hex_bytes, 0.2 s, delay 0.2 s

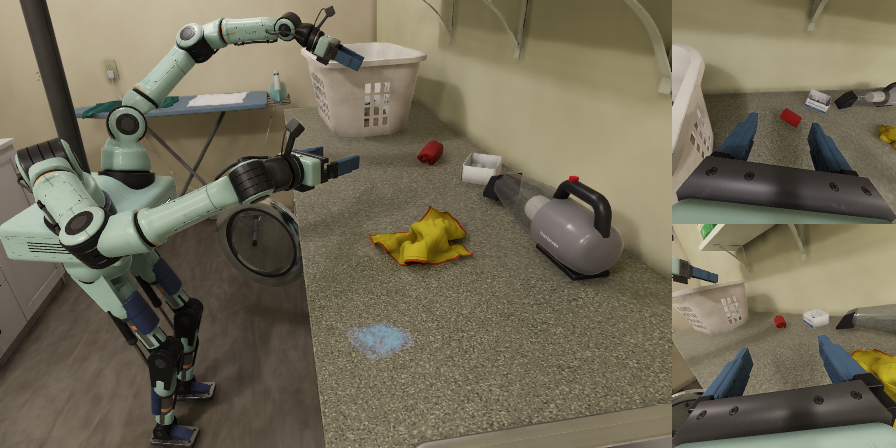R -14 302 868, 66 9 74, 75 0 -66, 92. L 56 172 1325, 88 46 -13, -16 3 -99, 70. Camera 1365, -2 47 88, 100 4 0

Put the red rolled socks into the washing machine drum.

80080080180080080005B76C6176C979777682D55E
